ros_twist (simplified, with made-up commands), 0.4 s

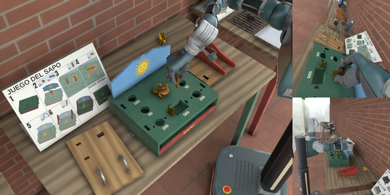R 470 73 241, 0 0 -100, 82 58 0, 7, tips 17 34 124, 24 56 126, 7 56 125, -10 43 56, -22 41 51. Base. Camera 348 923 1152, 18 -61 -77, -96 -27 -1

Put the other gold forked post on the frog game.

twist: {linear: {x: -0.046, y: -0.009, z: -0.054}, angular: {x: 0.00, y: 0.00, z: 0.35}}
gripper: {position: 0.000}
thumb: {thumb_x: 0.000, thumb_y: 0.000, thumb_z: 0.000}
index: {index_x: 0.000, index_y: 0.000, index_z: 0.000}
middle: {middle_x: 0.000, middle_y: 0.000, middle_z: 0.000}
ring: {ring_x: 0.000, ring_y: 0.000, ring_z: 0.000}
little: {little_x: 0.000, little_y: 0.000, little_z: 0.000}
cmd_vel: {linear: {x: 0.000, y: 0.000}, angular: {z: 0.000}}
